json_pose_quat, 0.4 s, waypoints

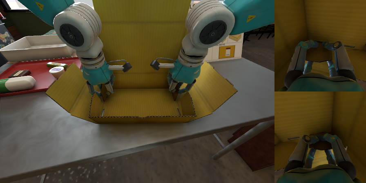R 450 -138 42, 22 -1 -97, 64 -75 16, 1, tips 0 -8 122, 8 0 122, 0 7 122, -7 0 123. L 449 118 35, 21 1 -98, -65 -75 -15, 17, tips 0 16 123, 16 0 122, 0 -15 122, -15 0 123. Base. Head 0 42. Camera 159 0 292, 74 0 -67, 0 -100 0
{"right": {"position": [0.450, -0.138, 0.042], "rotation": [0.046, 0.930, 0.349, 0.103], "gripper": 0.001, "thumb": [0.000, -0.008, 0.122], "index": [0.008, 0.000, 0.122], "middle": [0.000, 0.007, 0.122], "ring": [-0.007, 0.000, 0.123]}, "left": {"position": [0.449, 0.118, 0.035], "rotation": [0.043, -0.930, 0.352, -0.094], "gripper": 0.017, "thumb": [0.000, 0.016, 0.123], "index": [0.016, 0.000, 0.122], "middle": [0.000, -0.015, 0.122], "ring": [-0.015, 0.000, 0.123]}, "base": [0.000, 0.000, 0.000], "head": [0.001, 0.734]}

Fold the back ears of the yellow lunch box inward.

{"right": {"position": [0.451, -0.140, 0.037], "rotation": [0.042, 0.931, 0.349, 0.094], "gripper": 0.000, "thumb": [0.000, 0.004, 0.114], "index": [-0.009, 0.000, 0.111], "middle": [0.000, -0.012, 0.110], "ring": [0.012, 0.000, 0.110]}, "left": {"position": [0.451, 0.118, 0.044], "rotation": [0.042, -0.930, 0.352, -0.094], "gripper": 0.026, "thumb": [0.000, 0.019, 0.123], "index": [0.020, 0.000, 0.123], "middle": [0.000, -0.020, 0.123], "ring": [-0.020, 0.000, 0.124]}}
